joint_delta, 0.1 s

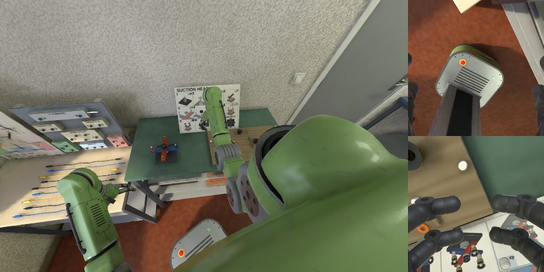R joints 24 15 41 58 119 149 56, 535 -400 94, 0 0 -100, 77 63 0, 27, tips 18 -21 131, 18 21 131, -18 21 130, -18 -21 130. L joints -1 -31 74 68 123 144 -117, 435 190 70, 0 0 -100, 48 -88 0, 126, tips 18 74 147, 18 -74 147, -18 -74 147, -18 74 147. Torso joints 752. Base. Head -35 52. Camera 95 -44 743, 51 -35 -79, -57 -82 0

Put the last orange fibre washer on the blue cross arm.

R541530437536493509701500t500500500i500500500m500500500r500500500 L500500500500500500500500 B500500500
